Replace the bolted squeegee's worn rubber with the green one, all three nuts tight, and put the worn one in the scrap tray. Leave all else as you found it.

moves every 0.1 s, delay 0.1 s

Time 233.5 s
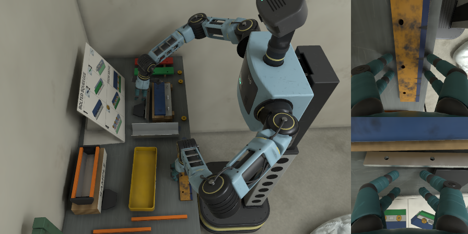C552 R453772496476597499504500400036t519474631i519526631m481526631r481473631e527696537 L510777386500600500600500505060t518539631i519462631m481462631r481538631e530681325

R512499500 Lt501500500
R512499501
R511499501 L501501500
R510499501
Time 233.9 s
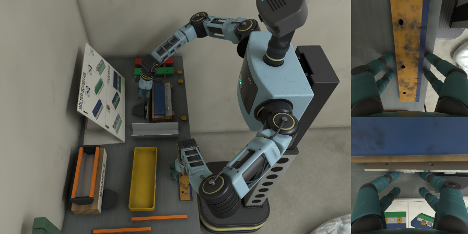C552 R456772496476597499505500400036t519474631i519526631m481526631r481473631e529696539 L510777386500600500600500505060t519539631i519462631m481462631r481538631e530681325

R509499500 Lt500500501r500501501
hold
hold
hold
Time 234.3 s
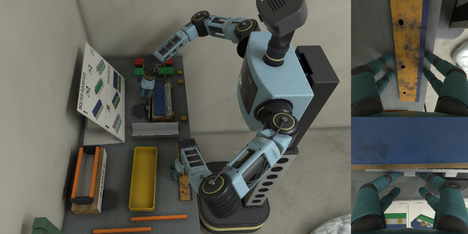C552 R458772496476597499505500400036t519474631i519526631m481526631r481473631e530696541 L510777386500600500600500505061t519539632i519461631m481462631r481538631e530681325

hold
hold
R502499500 Lt500489500i500511500m500511500r500489500
R503499500 Lt500494499i500510499m500510499r500490499
Lt500487497i500520496m500520496r500480496
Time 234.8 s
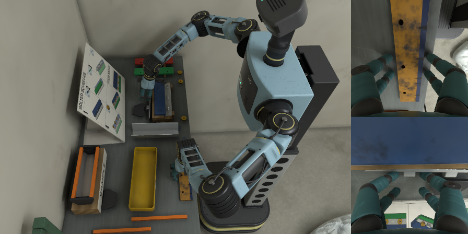C552 R459772496476597499505500400036t519474631i519526631m481526631r481473631e530696541 L510777386501600500600499505053t519535632i519466631m481466631r481536632e530681325

R503500500 Lt500482495i500527492m500527492r500472492
hold
R503499500
hold
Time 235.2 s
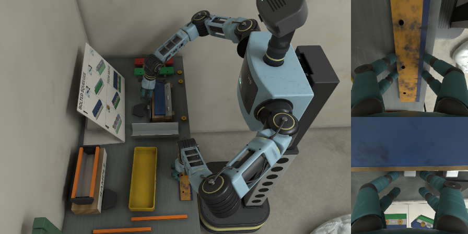C552 R459772496476597499505500400036t519474631i519526631m481526631r481473631e531696541 L510777386500600500600500505044t519531630i519471630m481471630r481532631e529681325

hold
hold
hold
R499493499500500499500t500489500i500512500m500511500r500489500 L500497499
